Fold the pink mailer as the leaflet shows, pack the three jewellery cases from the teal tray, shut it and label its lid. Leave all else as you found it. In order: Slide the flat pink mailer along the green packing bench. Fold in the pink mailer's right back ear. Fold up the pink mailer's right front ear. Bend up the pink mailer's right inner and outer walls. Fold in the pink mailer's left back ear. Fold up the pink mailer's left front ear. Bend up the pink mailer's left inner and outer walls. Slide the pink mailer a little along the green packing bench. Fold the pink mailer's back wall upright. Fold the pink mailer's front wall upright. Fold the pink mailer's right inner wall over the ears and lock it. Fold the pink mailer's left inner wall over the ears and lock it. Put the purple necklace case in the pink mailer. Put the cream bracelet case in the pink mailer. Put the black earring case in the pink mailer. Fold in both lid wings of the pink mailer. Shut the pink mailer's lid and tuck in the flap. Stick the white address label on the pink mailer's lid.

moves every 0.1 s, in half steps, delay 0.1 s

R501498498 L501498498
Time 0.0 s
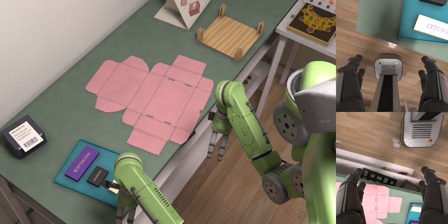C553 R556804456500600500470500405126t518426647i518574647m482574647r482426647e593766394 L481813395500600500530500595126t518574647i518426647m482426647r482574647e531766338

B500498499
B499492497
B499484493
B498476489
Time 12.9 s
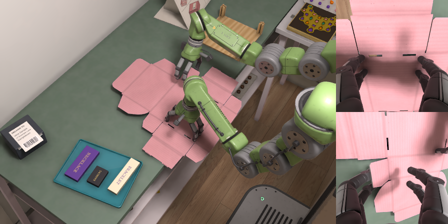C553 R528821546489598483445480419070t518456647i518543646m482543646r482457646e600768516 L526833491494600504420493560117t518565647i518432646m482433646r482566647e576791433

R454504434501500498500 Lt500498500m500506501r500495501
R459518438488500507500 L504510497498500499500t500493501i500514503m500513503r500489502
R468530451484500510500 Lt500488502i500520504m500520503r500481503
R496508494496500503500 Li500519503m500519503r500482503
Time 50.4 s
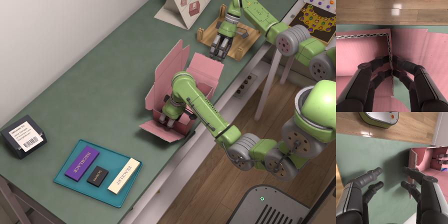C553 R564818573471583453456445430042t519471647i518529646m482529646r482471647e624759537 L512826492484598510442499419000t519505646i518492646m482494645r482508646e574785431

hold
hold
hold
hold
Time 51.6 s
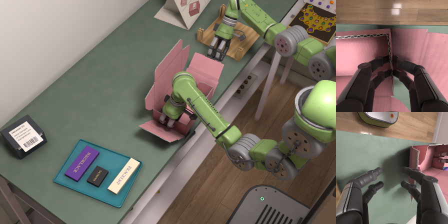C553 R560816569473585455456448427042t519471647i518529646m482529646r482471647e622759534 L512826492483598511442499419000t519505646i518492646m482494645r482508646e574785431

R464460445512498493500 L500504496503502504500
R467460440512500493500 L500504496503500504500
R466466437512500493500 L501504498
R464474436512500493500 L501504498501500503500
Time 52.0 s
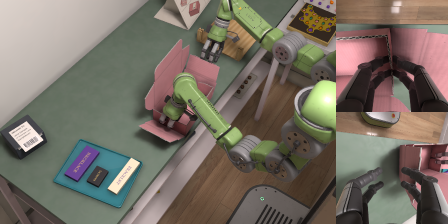C553 R552809557478590464453457422042t519471647i518529646m482529646r482471647e619760525 L512826491482598512442499419000t519505646i518492646m482494645r482508646e575786430

R465484439512500493500
R470502448512498494500
R476518457512498493500
R479522461525500485500
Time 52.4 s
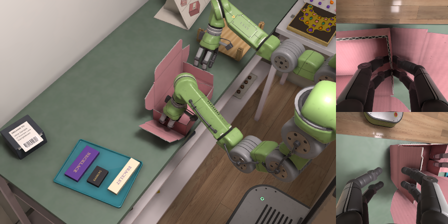C553 R546809547483595472452467419042t519471647i518529646m482529646r482471647e616762517 L512826491481597512441499419000t519505646i518492646m482494645r482508646e576786430

R479520461537500478500i500501501
R478522458538500476500
R480526459532500480500
R484532468519500487500m500502501
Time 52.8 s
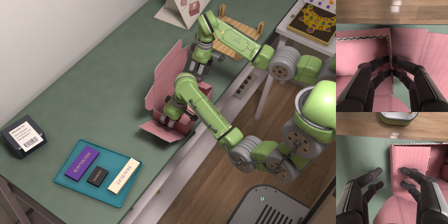C553 R541813539498600497449496414039t519471647i518526646m482527646r482471647e611762508 L512826491481597512442499419000t519505646i518492646m482494645r482508646e576786430

R490534480i500504501
R496534489i500505501m500503501
R499530493i500505501
R500526496i500504501
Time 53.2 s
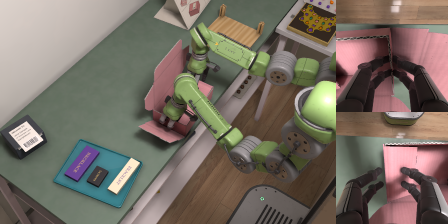C553 R540820536500600500449500414042t519471647i518529647m482529647r482471647e610765506 L512826491481597512442499419000t519505646i518492646m482494645r482508646e576786430

R500522496
R501516498i500501500
Ri500498500
Ri500498499
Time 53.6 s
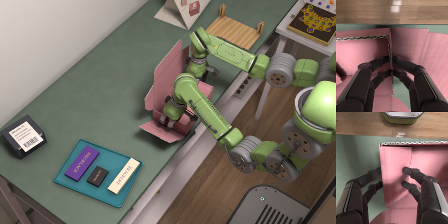C553 R539823536500600500449500414044t519471647i518531647m482530647r482471647e610766506 L512826491481597512442499419000t519505646i518492646m482494645r482508646e576786430

Rm500499500
R503504499t500504500m500499500r500503500
R504520502t500506500r500505500
R505538504t500506500r500505500
R506534505t500506498i500491498m500491498r500508498
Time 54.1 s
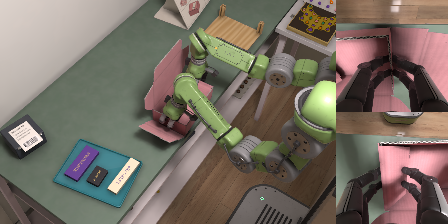C553 R539827536500600500449500414039t519475647i518530646m482530647r482474647e610768506 L512826491481597512441499419000t519505646i518492646m482494645r482508646e576786430

R507518508i500490498m500489498r500507498
R507506508t500506498i500488498m500487498r500508498
R505502507t500506499i500490498m500490498r500508498
R506500505t500507499i500491498m500491498r500508498
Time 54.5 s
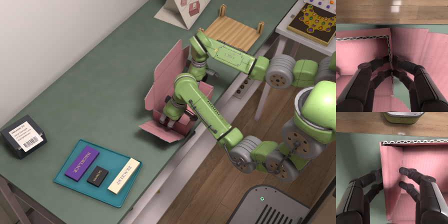C553 R540829538500600500449500414024t519481645i518521645m482521646r482481645e611769506 L512826491481597512441499419000t519505646i518492646m482494645r482508646e576786430

R506498505t500507498i500491497m500490497r500510497
R504498506t500507498i500489497m500489497r500510497
R504496506t500507498i500488497m500487496r500511497
R505496504t500508497i500487496m500486495r500511496
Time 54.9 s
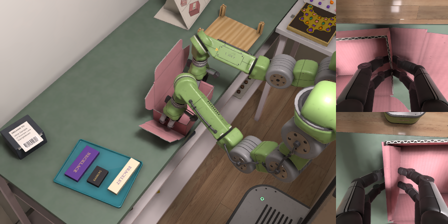C553 R541829539500600500449500414019t519484645i518519645m482519645r482484645e611769507 L512826491481597512441499419000t519505646i518492646m482494645r482508646e576786430

Rt500508497i500486495m500486495r500512496
Rt500509497i500485495m500485495r500514495
R502498501t500510496i500483494m500483494r500515494
R502504501i500482493m500482493r500516494
